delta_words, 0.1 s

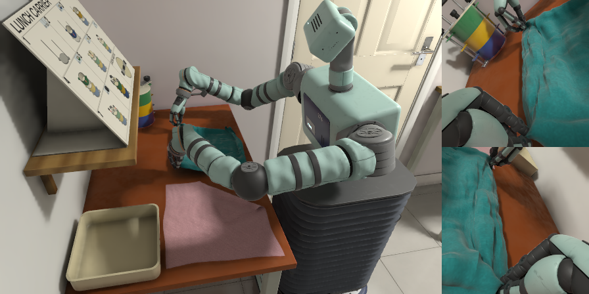R -173 709 1126, -1 100 0, -59 -1 -81, 0, tips 12 33 106, 18 44 106, 3 45 105. L -151 708 853, -1 100 0, 58 1 -81, 0, tips 13 -33 105, 19 -45 106, 4 -39 105. Base. Camera 753, 1 59 80, 100 -1 0

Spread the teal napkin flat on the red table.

R left 26 up 13 near 5 ccw 1 tipleft 2 open 1t502511497i499493498m500500499 L left 14 up 11 near 11 tipleft 1t500495498i499505498m500501499 B500500500
